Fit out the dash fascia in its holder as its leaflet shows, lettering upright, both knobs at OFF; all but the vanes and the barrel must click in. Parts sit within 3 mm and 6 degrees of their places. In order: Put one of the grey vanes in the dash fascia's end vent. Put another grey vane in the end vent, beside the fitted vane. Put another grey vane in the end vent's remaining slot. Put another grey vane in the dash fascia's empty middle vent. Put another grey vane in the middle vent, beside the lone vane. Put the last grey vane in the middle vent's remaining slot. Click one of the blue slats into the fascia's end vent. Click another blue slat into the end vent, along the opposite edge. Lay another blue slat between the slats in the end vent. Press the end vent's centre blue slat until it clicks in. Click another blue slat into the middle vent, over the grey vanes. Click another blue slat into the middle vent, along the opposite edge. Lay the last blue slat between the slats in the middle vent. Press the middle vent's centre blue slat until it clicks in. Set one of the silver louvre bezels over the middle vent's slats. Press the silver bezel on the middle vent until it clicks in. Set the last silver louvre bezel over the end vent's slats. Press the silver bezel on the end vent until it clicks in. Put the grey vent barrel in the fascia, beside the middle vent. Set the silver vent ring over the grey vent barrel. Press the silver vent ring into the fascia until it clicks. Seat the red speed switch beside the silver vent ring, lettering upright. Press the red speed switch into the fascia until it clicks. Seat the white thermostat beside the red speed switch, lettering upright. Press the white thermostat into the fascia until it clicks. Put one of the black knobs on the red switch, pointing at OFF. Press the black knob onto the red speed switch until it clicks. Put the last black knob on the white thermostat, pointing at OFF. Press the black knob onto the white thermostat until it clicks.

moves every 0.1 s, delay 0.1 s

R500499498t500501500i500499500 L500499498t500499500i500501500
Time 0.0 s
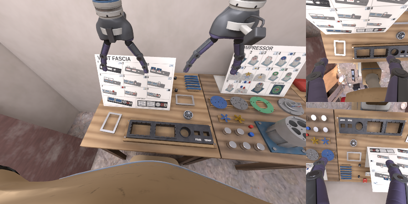C555 R545552317500600500400500508126t500426646i500574647e577479269 L475557325500600500600500492126t500575646i500426647e434483285

R503504496t500512500i500488500 L495502499500498500500t500488500i500512500
R508511492500499500500 L487507500500495500500
R517522487t500510499i500490499 L476514501500491500500t500490500i500511500
R525533482500498500500t500507499i500490499 L466520501500487500500t500493500i500511500
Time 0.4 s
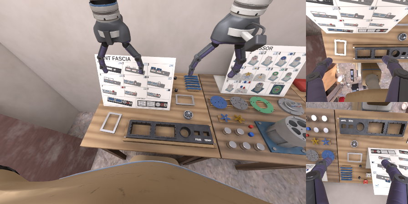C555 R547555316500600500400500507109t500437646i500562647e580480270 L472559326500600500600500497109t500563646i500437647e432483286

R530541478500498500500t500506500i500489500 L457525501500483500500t500494500i500511500
R532543476500498500500t500505500i500488500 L453528501500481500500t500495500i500511500
R533543475500498500500t500506500i500488500e538519498 L450529502500481500500t500494500i500511500
R532543476500497500500t500507500i500488500e534520497 L451529502500481500500t500493500i500511500
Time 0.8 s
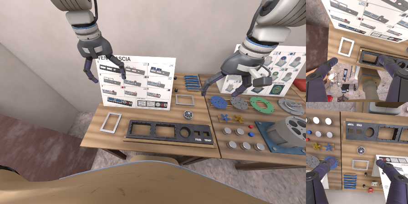C555 R560573307500600500400500505088t500445646i500549647e598487270 L454571327500600500598500521089t500556646i500450647e415489290

R531542476500497500500t500508500i500488500e531522498 L451529502500481501500t500492500i500510500
R531542476t500508500i500489500e533530500 L450530502500480501500t500492500i500504500
R528536480500498500500t500508500i500495500e529531500 L452528502501481501500t500492500i500504500
R524530483t500508500i500496500e523527498 L451529502501481501500t500492500
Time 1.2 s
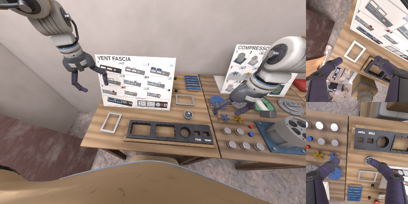C555 R573591298499600500400499501064t500454646i500536647e612496269 L433583329500600499588500547069t500546647i500460647e399497290

R517522487500498499500t500509500e515519498 L451529502501481500500t500501500i500507499
R511514490t500503500i500492499e510515500 L451529502500481500500t500488498i500523495
R506507494t500514498i500477494 L451529502500481500500t500494499i500508499
Rt500505499i500494499 L451529503500481501500t500498500i500493501e477528495
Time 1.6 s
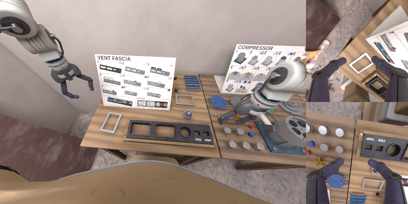C555 R580600293500600500400500499050t500463646i500530646e620505267 L413596330501600499572500569046t500537646i500474645e386506287

Rt500501500i500507501 L454528502501482501500e481527495
Ri500513503 L456526502501483501500e484526495
Rt500498501 L463521501501485501500e488521496
L471516501500488501500e493517499
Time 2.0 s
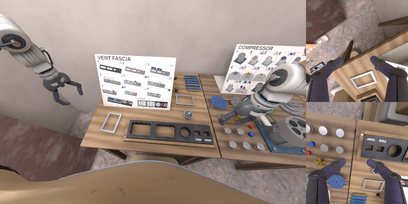C555 R580600293500600500400500499047t500467646i500531646e621506267 L395608331501600500552500585058t500538646i500463647e378517284

L480511501501492501500e497510500
Ri500501500 L485508500501494501500e498508500
L491504499501496500500e499506501
L496501499e500505502
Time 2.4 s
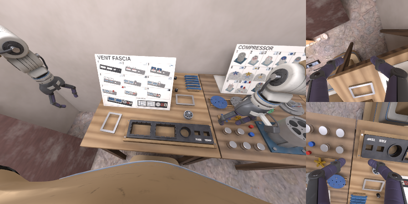C555 R580600293500600500400500499049t500466646i500533647e621506267 L386613332500600500542500591059t500538646i500462647e375522283

hold
hold
hold
hold
hold
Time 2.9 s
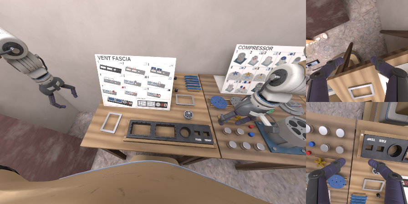C555 R580600293500600500400500499050t500466646i500533647e621506267 L385613332500600500541500591059t500538646i500462647e374523283

R501499498 L501497498
R501498498 L502496498
hold
L501498498
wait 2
B504503492
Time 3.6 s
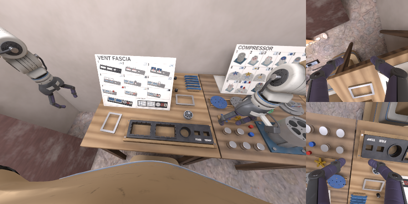C555 R580600293500600500400500499050t500466646i500533647e621506267 L386613332500600500541500591059t500538646i500462647e374523282

B511510475
B518517457
B523521446
R499499500 B524521445
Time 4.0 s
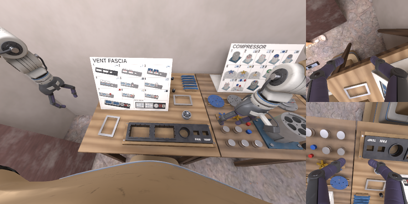C555 R580600294500600500400500499050t500466646i500533647e621506268 L386612332500600501541499591059t500538646i500462647e374523284

B520517456
B512511473
hold
hold
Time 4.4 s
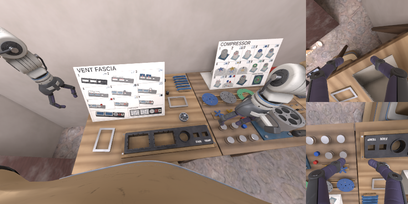C555 R580600292500600500400500499050t500466646i500533647e622506266 L386613331500600500541500591059t500538646i500462647e375523281

hold
hold
hold
hold
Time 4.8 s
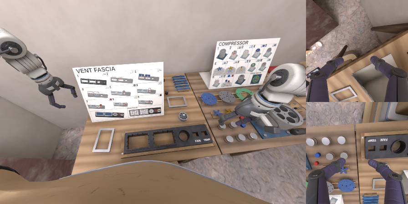C555 R580600293500600500400500499050t500466646i500533647e621506267 L386613332500600500541499591059t500538646i500462647e374523283

hold
hold
L503500500
L506502501500499501500
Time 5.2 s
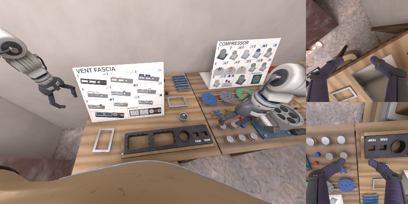C555 R580600293500600500400500499050t500466646i500533647e621506267 L386613332500600500541499591059t500538646i500462647e374523282

hold
hold
hold
hold
hold
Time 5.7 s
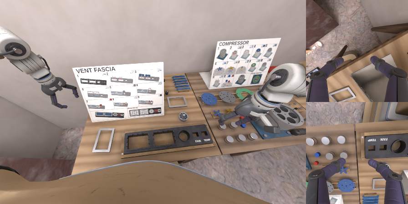C555 R580600293500600500400500499050t500466646i500533647e621506267 L387614332500600500540500591059t500538646i500462647e375523283

L500499499
L500499500
hold
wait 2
L498490493500499500500t500488500i500512500
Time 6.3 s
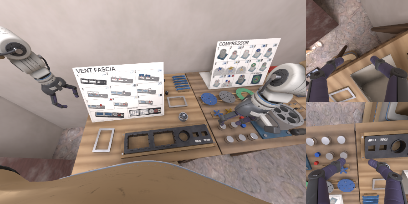C555 R580600293500600500400500499050t500466646i500533647e621506267 L387614332500600500540500591059t500538646i500462647e375523284

L495480487
L493473482t500488500i500512500
L492471480t500487500i500512500
L494476484t500488500i500512500
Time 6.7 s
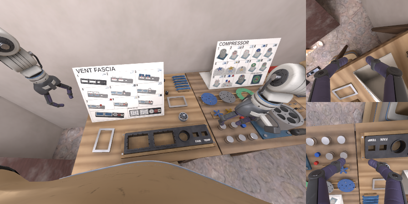C555 R580600293500600500400500499050t500466646i500533647e621506267 L385607328500600501540500592036t500526646i500473647e372521278

L496484489499499500500t500496498i500506498
L498492494t500486494i500522491
Lt500495499i500506498
L501498499t500487496i500517494
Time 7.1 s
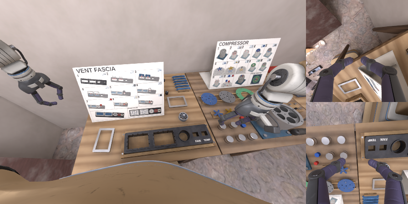C555 R580600293500600500400500499050t500466646i500533647e621506267 L383601324500600500539500592010t500514644i500487644e369520274

Lt500506503i500492504
L501498499t500506503i500493504
R501496499e502503502 L501495499e501498502
R500490499e504504503 L501490499e501494502
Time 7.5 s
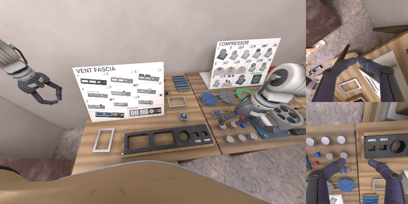C555 R580600293500600500400500499050t500466646i500533647e621506267 L383601324500600500539500592006t500512645i500490645e369520274

R501484499e505500504 L501483499e501487502
R501479498e504494504 L500478498e501480502
R501475498e503490503 L500473499e502476502
R500472499e502489502 L501471499e502475501
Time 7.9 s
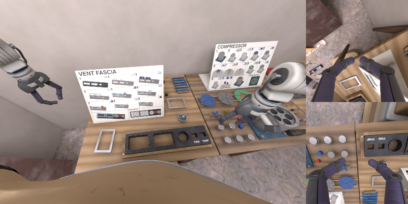C555 R580599293500600500400500499050t500466646i500533647e624512268 L383600324500600500539500592010t500514646i500487646e369521274

R500474499e502489502 L501473499e502477502
R500477499e501487503 L501476498e502479502
R500480499e500487503 L501479499e501480502
R501479499e500487503 L501478499e502480502
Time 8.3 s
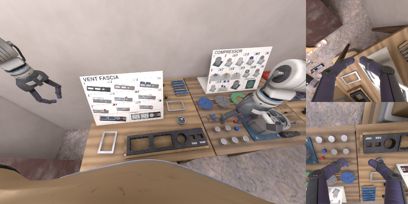C555 R580598294500600500400500499050t500466646i500533647e625515269 L383598325500600500539500592010t500514646i500487646e369520274

R501479499e500487502 L501479499e501480502
R501480498e500486503 L501479498e501480502
R500477499e500483503 L500477498e501478502
R500476499e499480502 L500476499e501477502
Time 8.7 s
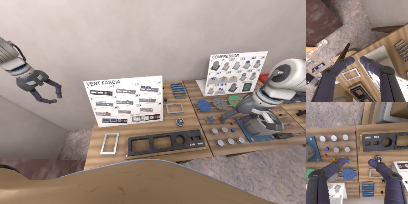C555 R580598294500600500400500499050t500466646i500533647e625518270 L383599325500600500539500592010t500514646i500487646e369520275

R501478498e499480501 L501478499e502478502
R501478498e499480501 L501477499e502479502
R501480498e499481501 L501479498e501480502
R500479499e499480502 L501478498e501480502
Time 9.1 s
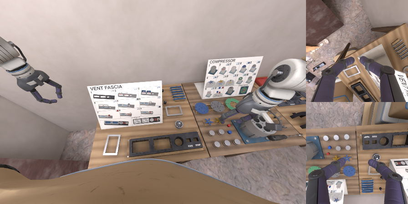C555 R580598294500600500400500499050t500466646i500533647e625519270 L383599325500600500539500592010t500514646i500487646e370520275

R500478499e499479502 L501478498e501479502
R500481499e499480502 L500480499e501479503
R501486498e499484502 L500485499e501482503
R501493498
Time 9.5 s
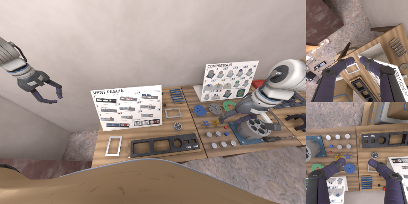C555 R580599294500600500400500499050t500466646i500533647e625519270 L383600325500600500539500592010t500514646i500487646e369521275

hold
L501498498
hold
hold
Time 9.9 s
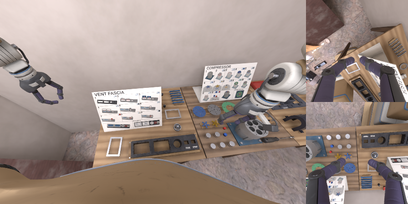C555 R580600294500600500400500499050t500466646i500533647e625520270 L383601325500600500539500592010t500514646i500487646e369521275

hold
B500499494
B500498481
B499495464
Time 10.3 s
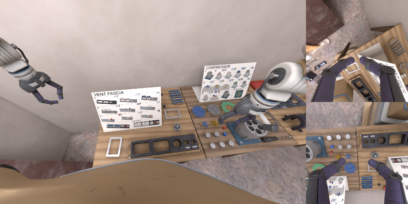C555 R580600294500600500400500499050t500466646i500533647e625520271 L383601325500600500539500592010t500514646i500487646e369521274

B498493450
B498491438
B498491431
B498491430
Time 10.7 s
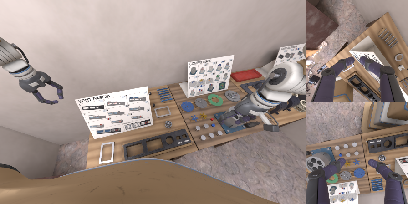C555 R581600294500600500400500499050t500466646i500533647e624520273 L383600325500600500539500592010t500514646i500487646e368521272

R499498499 B497491431
B498492441
B499493453
B499496471
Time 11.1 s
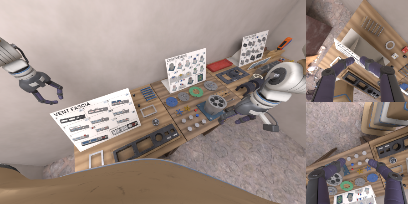C555 R580600294500600500400500499050t500466646i500533647e624520272 L383600325500600500539500592010t500514646i500487646e368521273

B499498485
B501499487
B503499475
B505499460
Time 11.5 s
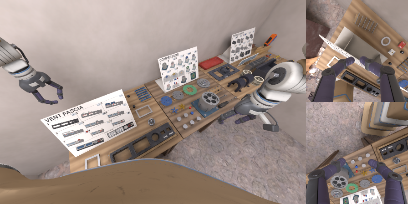C555 R580600294500600500400500499050t500466646i500533647e625520272 L383601325500600500539500592010t500514646i500487646e369521274

B507498446
B508497436
B509497429
B509497430
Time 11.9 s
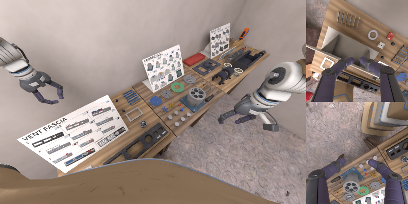C555 R580600294500600500400500499050t500466646i500533647e624520273 L383601325500600500539500592010t500514646i500487646e368521272

B508497434
B507497444
B505498458
B503499476
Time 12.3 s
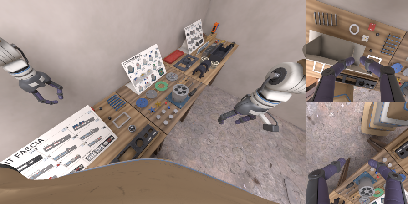C555 R580600294500600500400500499050t500466646i500533647e624520272 L383601325500600500539500592010t500514646i500487646e368521273

hold
hold
hold
hold
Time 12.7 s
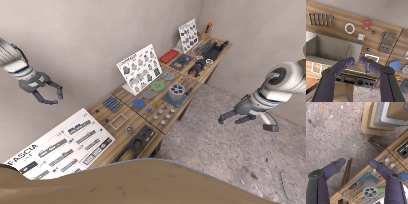C555 R580600294500600500400500499050t500466646i500533647e625520270 L383601325500600500539500592010t500514646i500487646e369521275

hold
hold
hold
hold
L497506494
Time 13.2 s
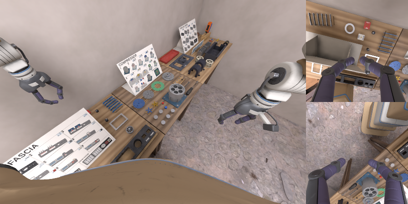C555 R580600294500600500400500499050t500466646i500533647e625520270 L383601325500600500539500592010t500514646i500487646e369521275

L493516489500501500500
L487528482
L482538477500502500500
L479544473500502500500
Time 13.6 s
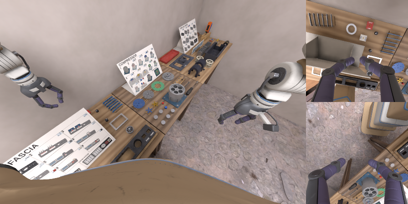C555 R580600294500600500400500499050t500466646i500533647e625520270 L380607321500600500540500592010t500514646i500487646e367525272

L479546472501502500500
L479545473501502500500
L479546472501503500500e492523482
Re500501501 L478546472e494522483
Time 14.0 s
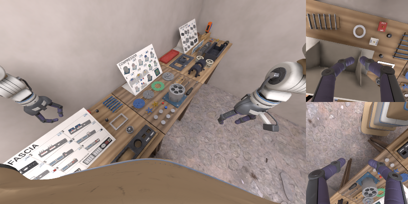C555 R580600294500600500400500499050t500466646i500533647e626520271 L371626311500600500542500591010t500514646i500487646e362534264

L479544473501502501500e497518487
L478544473501502501500
L477545474502502502500
L474542480504502505500
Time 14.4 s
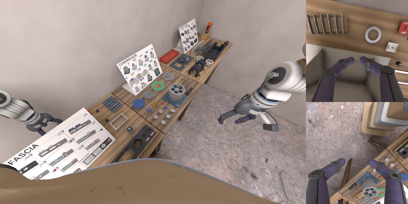C555 R580600294500600500400500499050t500466646i500533647e626520271 L362646300500600499545501589010t500514646i500487646e360542258

L472538487506502509500e502515501
L469528498508501514500e503515503
L469520508510501518500
L476517512509500516500
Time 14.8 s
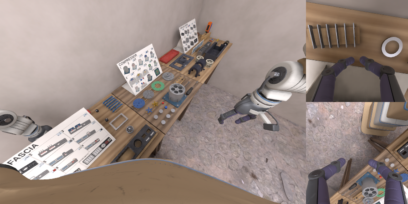C555 R580599294500600500400500499050t500466646i500533647e626520271 L350663295488599506547501588010t500514646i500487646e361547259

L482519511507500511500
L490516507504500505500
L496512504
L500506501
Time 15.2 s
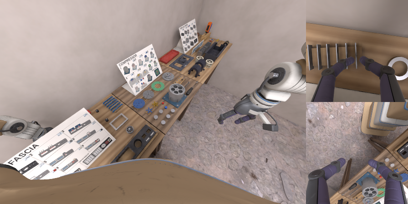C555 R580600294500600500400500499050t500466646i500533647e626520271 L340671299473595514548501588010t500514646i500487646e364554264

hold
hold
hold
hold
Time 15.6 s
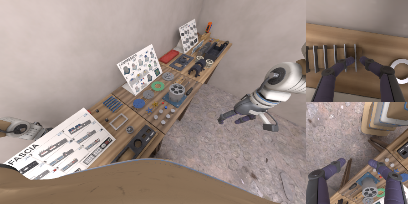C555 R580600294500600500400500499050t500466646i500533647e626520271 L340673300472595515548500588010t500514646i500487646e364555265

hold
L500503499
L498507499
L498509498
L500506499
L501503499
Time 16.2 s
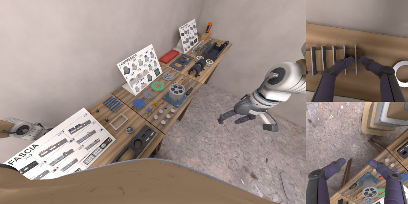C555 R580600294500600500400500499050t500466646i500533647e626520271 L339676300472595515547500588010t500514646i500487646e366558266

L501500499
Li500499501
hold
Lt500495500i500503501
hold
Lt500499500i500504501
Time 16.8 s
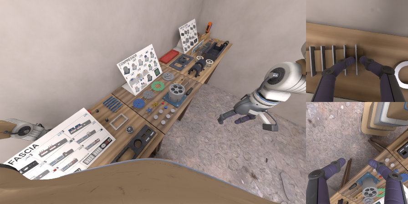C555 R580600295500600500400500499050t500466646i500533647e625520271 L339677300472595515548500588010t500514647i500488646e366559267

Lt500500499i500505500
Li500506500
hold
Lt500497499i500503500
